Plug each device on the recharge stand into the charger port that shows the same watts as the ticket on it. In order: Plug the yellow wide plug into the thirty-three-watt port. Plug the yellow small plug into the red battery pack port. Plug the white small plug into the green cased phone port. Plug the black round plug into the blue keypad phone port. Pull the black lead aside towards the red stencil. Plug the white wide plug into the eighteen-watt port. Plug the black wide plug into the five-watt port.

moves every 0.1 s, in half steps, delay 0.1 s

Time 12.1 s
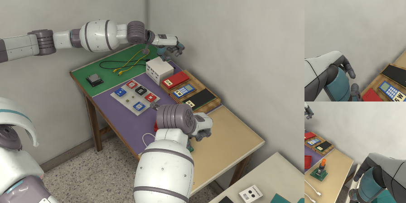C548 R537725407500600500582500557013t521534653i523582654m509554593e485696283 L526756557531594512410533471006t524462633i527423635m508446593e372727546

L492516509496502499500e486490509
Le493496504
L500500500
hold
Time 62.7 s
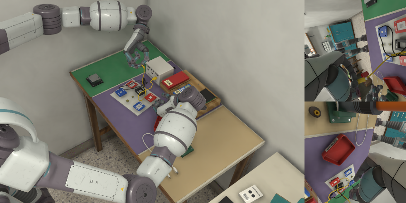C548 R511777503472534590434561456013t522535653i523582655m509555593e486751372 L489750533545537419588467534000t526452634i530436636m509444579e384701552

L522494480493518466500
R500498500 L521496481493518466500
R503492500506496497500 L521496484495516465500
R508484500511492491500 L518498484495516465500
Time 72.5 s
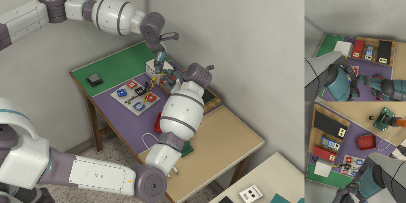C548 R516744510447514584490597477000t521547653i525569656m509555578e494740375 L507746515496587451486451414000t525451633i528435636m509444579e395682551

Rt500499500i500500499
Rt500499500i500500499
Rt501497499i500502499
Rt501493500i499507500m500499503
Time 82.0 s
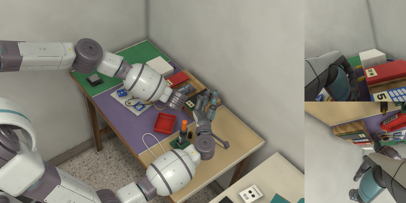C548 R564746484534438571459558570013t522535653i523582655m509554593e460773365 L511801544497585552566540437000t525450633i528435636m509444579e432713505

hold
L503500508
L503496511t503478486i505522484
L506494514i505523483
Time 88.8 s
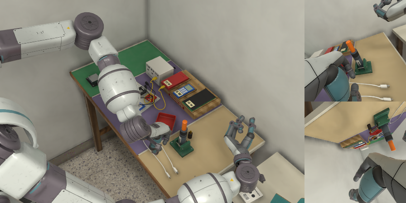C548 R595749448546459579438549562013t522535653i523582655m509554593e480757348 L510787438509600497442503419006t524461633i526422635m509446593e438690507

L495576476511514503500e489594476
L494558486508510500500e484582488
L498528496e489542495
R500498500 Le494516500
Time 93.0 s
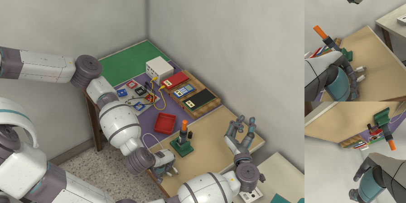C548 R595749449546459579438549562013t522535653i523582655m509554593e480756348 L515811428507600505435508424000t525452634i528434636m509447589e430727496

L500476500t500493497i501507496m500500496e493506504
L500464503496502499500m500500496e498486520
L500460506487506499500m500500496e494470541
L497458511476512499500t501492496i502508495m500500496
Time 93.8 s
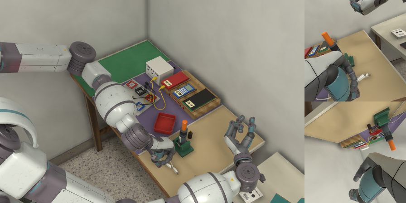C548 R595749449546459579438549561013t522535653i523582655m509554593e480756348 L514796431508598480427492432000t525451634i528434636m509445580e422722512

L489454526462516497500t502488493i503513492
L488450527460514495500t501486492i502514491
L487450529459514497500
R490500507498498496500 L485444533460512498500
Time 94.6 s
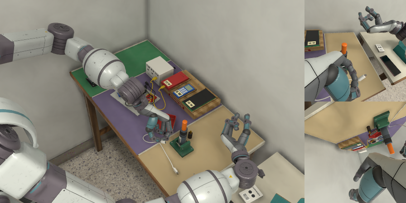C548 R589748453537458583439556556013t522535653i523582655m509554593e480756349 L508771442503572431417464458000t526451634i530435636m509444578e396717540

R435498551492474471500 L484428584466498512500
R435496551491474469500 L488438594474496519500
R438496551491474469500 L490450601479494525500
R438494551491474472500e510492521 L494462605482492530500
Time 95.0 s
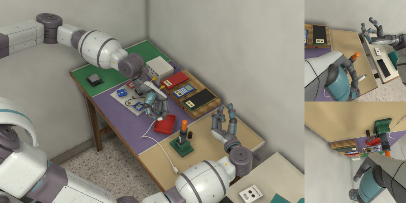C548 R575747464512458590444572541013t522535653i523582655m509554593e482755351 L504756459499556417422448465000t526451634i530435636m509444578e384710550

R436494553491474472500 L499472603487490534500
R436494553492474471500 L506480596490492537500
R438494551492474471500 L508486587491492538500
R439494553492474471500 L511488579491494538500
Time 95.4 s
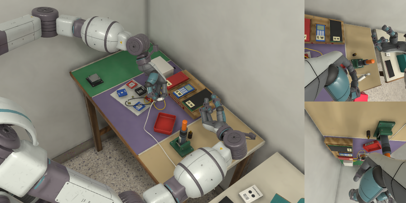C548 R558746477483465592456586525013t522535653i523582655m509554593e485753356 L504750482492546411443425467000t526451634i530435636m509444578e382703553

R438494554491474469500 L510490570488494539500
R438490554491474469500 L512492566487496537500
R435492554491474472500 L510492565487496537500
R435492554491474472500e512486534 L510492565483496536500
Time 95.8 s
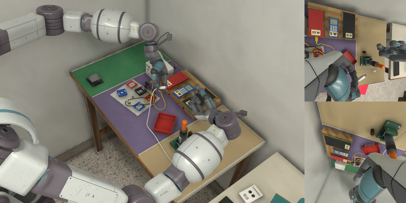C548 R546745487463475589470594514013t522535653i523582655m509554593e487750359 L506748494485535408463411472000t526451634i530435636m509444578e388700551

R435492554492476471500 L509492563478498532500
R436490556492476471500 L507498562474498528500
R438490554491476472500 L506498561472498523500
R447492544492480476500 L503500552475498518500
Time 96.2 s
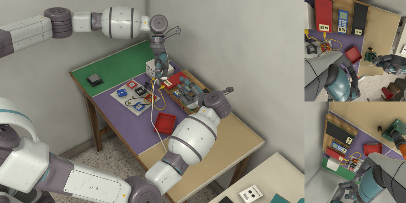C548 R530744499441492581491600503013t522535653i523582655m509554593e491745368 L507745509482512402487401490000t526451634i530435636m509444578e400700544

R461496532494484483500 L501502540481498512500
R476498516497490489500 L499502524486500506500
R492496506 Lt500490495i500510494
Lt499493497i499507496
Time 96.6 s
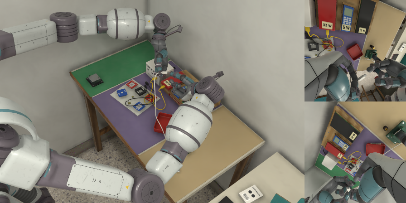C548 R524744504435500576500600500013t522535653i523582655m509554593e492743372 L507745515482500402492400501000t526451634i530435636m509444578e404702541

Lt499493496
hold
hold
hold
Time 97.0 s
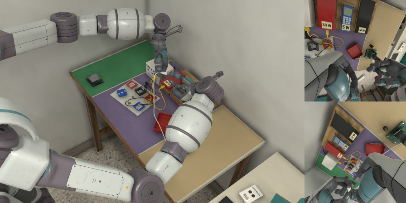C548 R524744504435500576500600500013t522535653i523582655m509554593e492743372 L507745515482500402492400501000t525451634i528435636m509444578e404702540

hold
hold
hold
R499500501t500499501i500499500
R493504507506500503500t500503501i500497500
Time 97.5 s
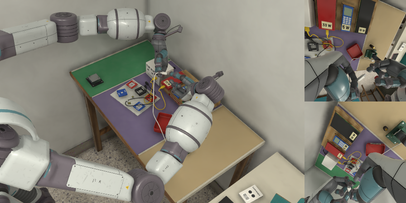C548 R524744504435500576500600500013t522535653i523582655m509554593e492743372 L507745515482500402492400501000t525451634i528435636m509444578e404702541

R486508515514500505500t500503500i500496499
R481510520517502505500t500510498i501489498m500500497
R478506526517502505500t500501500i500499500m500501500
R475500529e479520519
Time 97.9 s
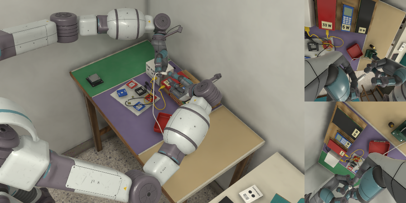C548 R521745506435492576498600508006t522539653i524576654m509554592e489747372 L507745515482500402493400501000t525451634i528435636m509444578e404702541

R478498526504500501500m500500502
R488496516t500499500
R495502506i500501500
hold
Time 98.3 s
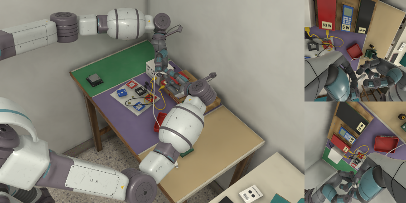C548 R517744511435488575496599513008t522538653i523578655m509554593e486750376 L507745515482500402492400501000t525451634i528435636m509444578e404702540

hold
hold
hold
hold
hold
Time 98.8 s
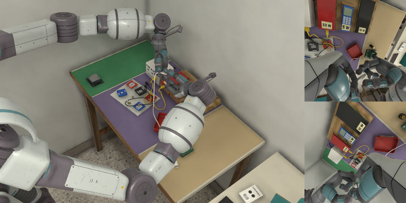C548 R517745511436488575496599513008t522538653i524578655m509554593e486750376 L507745515482500402492400501000t525451634i528435636m509444578e404702540

hold
Rt500504500i500497500
Rt500505500i501496500
Rt500505500i501495500
Rt500505500i501495500
Rt500504500i500496500
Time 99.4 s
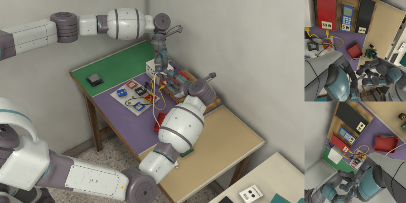C548 R517745511436488576496599513002t522542653i524574655m509554593e486750376 L507745515482500402492400501000t525451634i528435636m509444578e404702540

Rt500504500i500495500
Rt499505500i500495500
Rt500504499i501496499m500500499
Rt501510496i502490496m500500497
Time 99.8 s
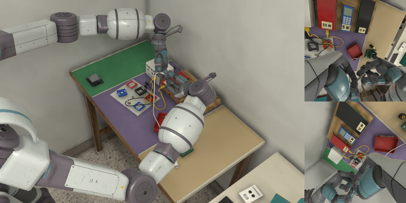C548 R517745511436488576496599513000t521546654i524570656m509554593e486750375 L507745515482500402492400501000t525451634i528435636m509444578e404702541

Rt502517493i503484493m500499496
Rt502517493i503483493m500500496
Rt503518494i503483493m500500496
Rm500500496
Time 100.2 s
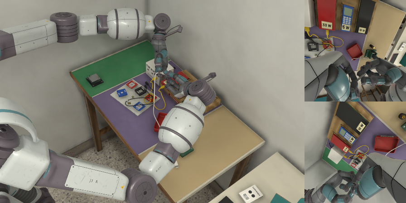C548 R517745511436488575496599513000t521548652i525569655m509554589e486750376 L507745515482500402492400501000t525451634i528435636m509444578e404702540

Rm500500496
Rm500500496 Lt500492495i501508495
L500500500506498500500t500493496i501507496
Rt503517494i502482493m500500496 L500498500520498502500t500494497i501506497
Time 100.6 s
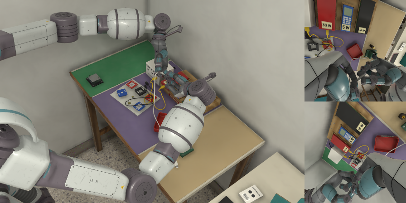C548 R517745511436488575496599513000t521548653i525569655m509554584e486750376 L507745515482500402492400501000t524451634i528435636m509444578e404702540

L499494501530498503500t500495497i501505497
L500492500535498503500m500500501
R499502499m500502498 L500496497537496502500m500500502
L501496499537496502500e485452522
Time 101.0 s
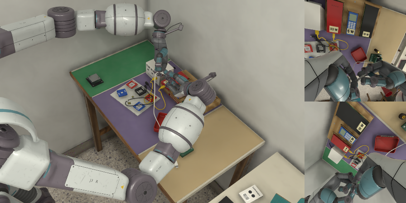C548 R517744511436488575496599513000t521548653i524569655m509554580e486750376 L507745515483518403494402483000t524452634i528435636m509444579e402696544

L500496500537494502500m500501502
L500496500537494502500i501504497
L500496497537494502500t500495498m500501502
L500494497535494500500t500496498i501504498m500500502
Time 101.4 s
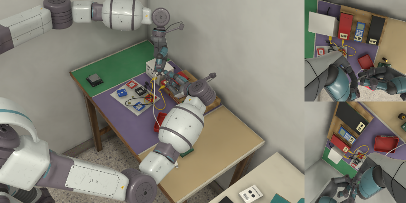C548 R517745511436488576496599513000t521548653i524569655m509556578e486750375 L507745515486543411497410457000t524452634i528435636m509445581e399687548

L500496497535494500500m500500502
L501496499535494500500m500500502
L501496496537494499500
L501496496537492499500m500500501
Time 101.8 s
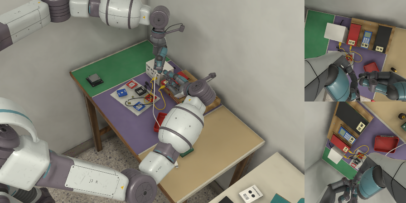C548 R517745511436488576496599513000t521548653i524569655m509556578e486750375 L507745515490564424500424435000t524452634i528435636m509445584e398679549

L501496496535494498500m500500501
L500498497534496496500
L500498497534498496500
L501498496534500496500
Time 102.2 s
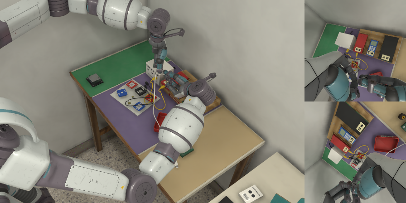C548 R517745511436488576496599513000t521548653i524569655m509556578e486750375 L508746516495582443502443418000t524452634i528435636m509445585e399672549

L501498496535502495500
L501500496535502495500
L501498496535502495500
L501498496534502496500
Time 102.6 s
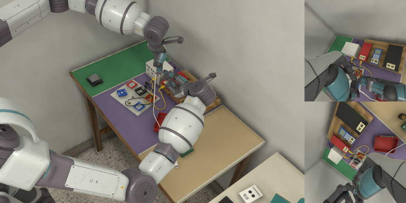C548 R517745511436488576496599513000t521548653i524569655m509556578e486750375 L508746516498594465500465406000t524452634i528435636m509445585e402666547

L500500497528502496500
L500502497516502498500
hold
L501500501501500501500
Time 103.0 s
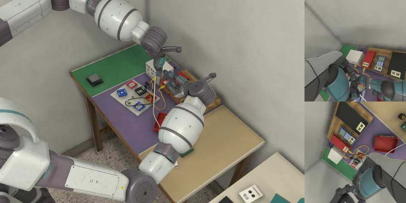C548 R517745511436488576496599513000t521548653i524569655m509556578e486750375 L508745516500599483497483401000t524452634i528435636m509445585e405663545

hold
Lt501494497i501506497m500500501
Lt502490495i502509494m500500499
Lt502486492i502513491m500500497
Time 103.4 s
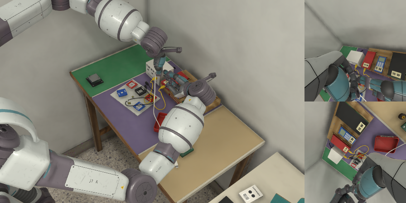C548 R517745511436488576496599513000t521548653i524569655m509556578e486750375 L508745516500599484497484401000t524452634i528435636m509445585e405663545

Li502513491m500500496
Lm500500496
Lm500499497
Lm500499498
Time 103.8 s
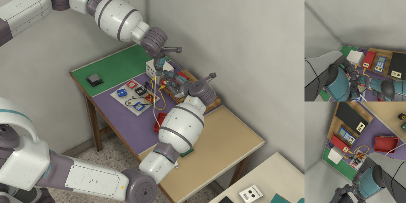C548 R517745511436488576496599513000t521548653i524569655m509556578e486750375 L508745516500599484497484401000t525451634i529435636m509445581e405663545

Rt503511496i502488496
Rt501503499i501497499 Lm500500499
Rt500499500i500501500
hold
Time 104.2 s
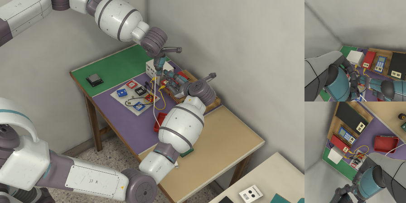C548 R517745511436488576496599513000t522547653i525571655m509556578e486750375 L508745516500599484497484401000t525451634i529435636m509444579e405662545

Rt500499500i500501500
hold
Rt499496500i499503500
Rt500492500i499508499m500499505
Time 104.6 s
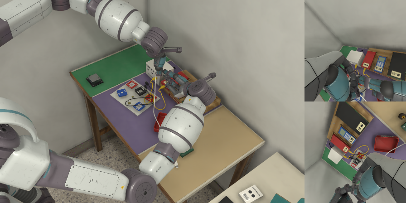C548 R517745511436488575496599513000t521545653i524572655m509556578e486750375 L508745516500599484497484401000t525451634i529435636m509444579e406663545

Rt500490500i498511499
Ri499507500m500499509
Rm500501505
Rm500502505
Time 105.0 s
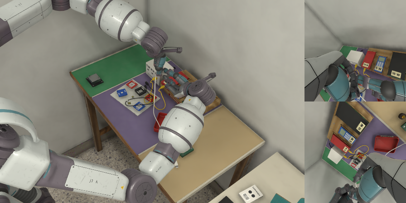C548 R517745511436488575496599513012t521536653i523582654m509555586e486750375 L508745516500599484497484401000t525451634i529435636m509444579e406663545

Ri500499500m500500503
Rm500500503
hold
Rm500500502
hold
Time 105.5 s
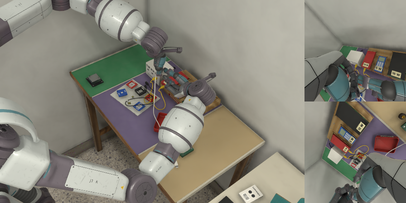C548 R517745511436488576496599513013t521535653i523581655m509556591e486750375 L508745516500599484497484401000t525451634i529435636m509444579e406663545

R504500496m500499501
R516504480m500499501
R533506459501502501500
R549508436503504508500
R559508418508506515500 L505500494500498500500
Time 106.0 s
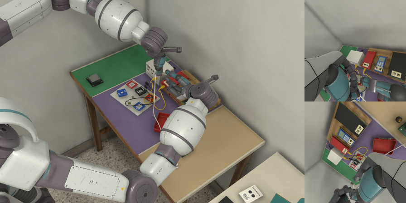C548 R521746506436487576495599514012t521535653i523581655m509555593e487750370 L508746516500599484497484401000t525451634i529435636m509444579e406663545

R561508409511508524500e489514454 L524500481497492500500
R560508408514508529500e483520457 L543504466494486500500
R558508409515510531500e483518459 L560516454490476499500
R558510406514510529500e485516458 L562536452487468499500
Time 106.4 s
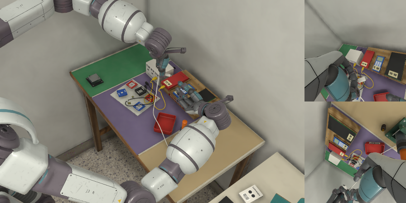C548 R533746489443473578482596521012t521535653i523581655m509555593e485752363 L512745513501598482503482402000t525451634i529435636m509444579e410664541

R560506408515510528500 L548560463486464498500
R557506408515510528500 L526580478486464498500
R555508409514510529500 L512590490486464495500
R554504411514510529500 L508588494486462492500
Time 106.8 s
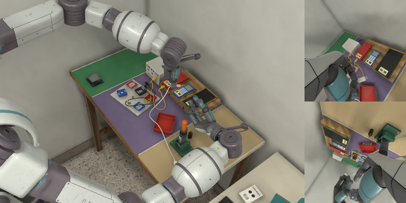C548 R547747467459452578462586533012t521535653i523581655m509555593e482755352 L523760504508596472529471409000t525451634i529435636m509444579e422678531

R554504411514510529500 L507590496486462492500
R555508409514510529500 L505594494486464492500
R556506412515510528500 L507596493488464492500
R549506422515510525500e496502493 L508598497488464492500
